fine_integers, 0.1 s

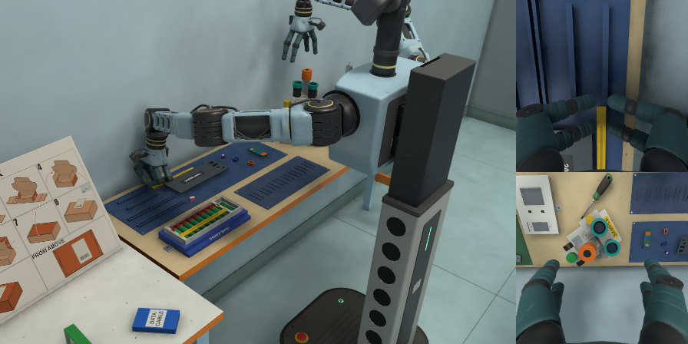R 511 -256 317, 0 0 -100, 0 100 0, 112, tips 19 -66 131, 19 66 131, -19 66 131, -19 -66 131. L 590 364 9, 0 19 -98, 100 0 0, 11, tips 18 14 109, 19 -14 109, -19 -14 109, -19 14 109. Base. Camera -564 1216 901, 56 -66 -51, -75 -66 3
51089,-25598,31715,3,-31408,-41,11170,1858,-6587,13115,1857,6571,13121,-1857,6571,13121,-1857,-6571,13121,59047,36385,948,-21157,-21235,-2065,1132,1845,1352,10869,1857,-1400,10897,-1857,-1413,10909,-1857,1393,10916,0,0,0

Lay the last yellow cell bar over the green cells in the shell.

51108,-25620,31701,2,-31407,-54,11170,1858,-6583,13117,1857,6567,13123,-1857,6567,13123,-1857,-6567,13123,58997,36276,-242,-21174,-21229,-2084,1103,1846,1335,10872,1857,-1436,10889,-1857,-1422,10900,-1857,1344,10906,6,7,-3
